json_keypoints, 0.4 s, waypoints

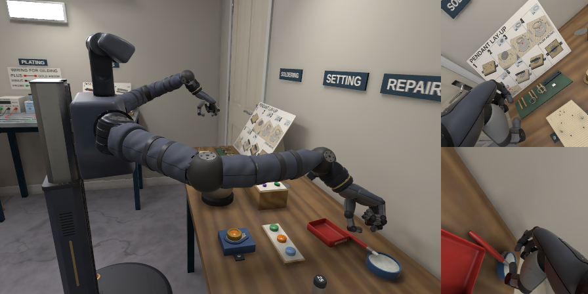R 631 -664 59, -13 -50 -86, 95 -31 3, 12, tips 17 28 106, 18 66 107, 6 44 75, -10 41 66, -21 39 59. L 529 200 203, 0 0 -100, -96 26 0, 19, tips 17 -23 106, 17 -70 107, 6 -43 74, -10 -40 66, -21 -39 60. Base. Camera 41 -1014 464, 40 86 -31, 91 -41 3
{"right": {"points": [647.2, -604.3, 162.0, 616.0, -659.2, 58.7, 646.5, -669.1, 59.7], "thumb": [16.9, 27.8, 106.0], "index": [17.5, 66.1, 107.3], "middle": [6.3, 43.5, 74.5], "ring": [-9.6, 40.7, 65.6], "little": [-20.8, 38.9, 59.1]}, "left": {"points": [529.4, 200.0, 323.0, 510.7, 205.0, 203.0, 547.9, 194.8, 203.0], "thumb": [16.9, -23.3, 106.3], "index": [16.9, -70.1, 107.2], "middle": [6.2, -43.4, 74.3], "ring": [-9.9, -40.5, 66.1], "little": [-21.5, -39.1, 59.7]}, "base": [0.0, 0.0, 0.000]}

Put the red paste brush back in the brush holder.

{"right": {"points": [654.1, -591.7, 147.8, 618.9, -653.6, 49.9, 649.8, -662.9, 50.0], "thumb": [17.0, 28.0, 105.3], "index": [17.5, 66.3, 107.4], "middle": [6.9, 43.7, 74.3], "ring": [-9.7, 40.7, 65.7], "little": [-20.6, 38.9, 58.9]}, "left": {"points": [529.2, 200.3, 323.0, 510.6, 205.1, 203.0, 547.7, 195.1, 203.0], "thumb": [17.0, -23.2, 107.2], "index": [16.2, -70.2, 107.2], "middle": [6.2, -43.5, 73.7], "ring": [-10.0, -40.5, 66.2], "little": [-21.0, -39.0, 59.0]}, "base": [0.2, 0.0, 0.000]}
